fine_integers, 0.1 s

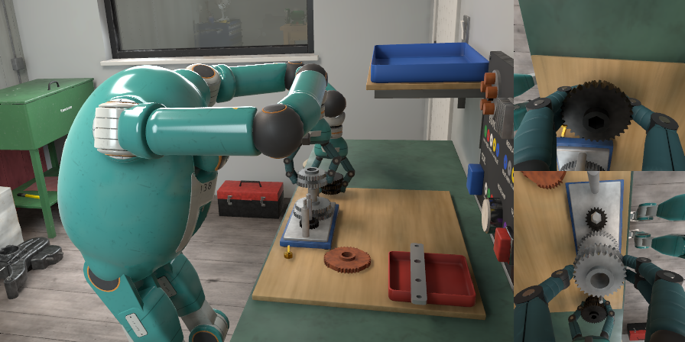R 399 18 132, -2 0 -100, -100 0 2, 66, tips 0 -42 145, 12 40 146, -12 41 146. L 425 201 34, -2 0 -100, 100 0 -2, 44, tips 0 33 145, 12 -27 146, -12 -29 146. Base. Camera 557 -1138 573, -23 91 -34, 97 23 -6
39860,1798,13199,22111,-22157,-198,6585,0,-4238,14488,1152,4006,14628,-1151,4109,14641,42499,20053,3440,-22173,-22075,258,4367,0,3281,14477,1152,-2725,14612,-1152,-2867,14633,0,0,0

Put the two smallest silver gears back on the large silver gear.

39856,1696,12116,22149,-22196,-274,5104,0,-577,13496,1151,1155,14027,-1151,1143,14036,42458,20029,3653,-22174,-22076,262,2873,0,72,13278,1151,-30,13699,-1152,61,13605,-10,-18,-4
